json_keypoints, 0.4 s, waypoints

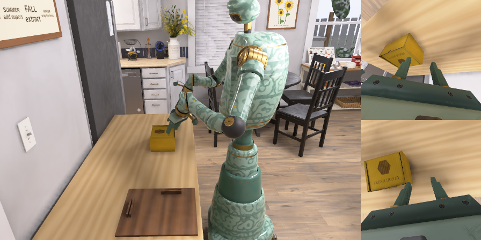R 407 -140 1040, 51 5 -86, 10 -100 0, 50. L 400 179 1040, 41 -30 -86, 58 82 -1, 50. Base. Camera 238 1349 1597, 9 -91 -39, -100 -9 -3
{"right": {"points": [346.6, -145.9, 1143.3, 404.1, -105.5, 1039.9, 410.7, -175.1, 1040.0]}, "left": {"points": [350.5, 214.7, 1143.4, 420.2, 207.7, 1039.8, 379.8, 150.4, 1040.2]}, "base": [0.0, 0.0, 0.000]}

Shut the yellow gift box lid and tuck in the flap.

{"done": true}
